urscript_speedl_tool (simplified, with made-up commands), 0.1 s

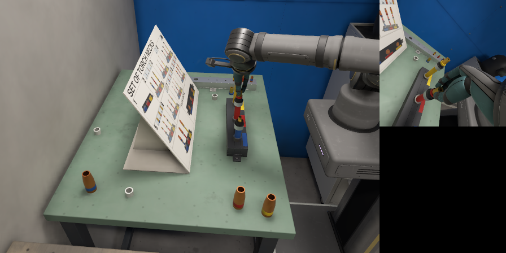R 150 474 735, 0 100 0, 42 0 91, 8, tips 13 28 104, 20 48 106, 5 48 105. Base. Camera 627, 0 64 77, 100 0 0

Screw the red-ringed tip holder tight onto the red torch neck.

speedl(in_tool([-0.003, 0.001, -0.001, -0.02, 0.01, -2.02]), a=5)
rq_move(221)
set_thumb([-0.002, -0.011, 0.002])
set_index([0.002, 0.010, 0.002])
set_middle([0.000, 0.010, 0.000])
set_base([0.000, 0.000, 0.00])
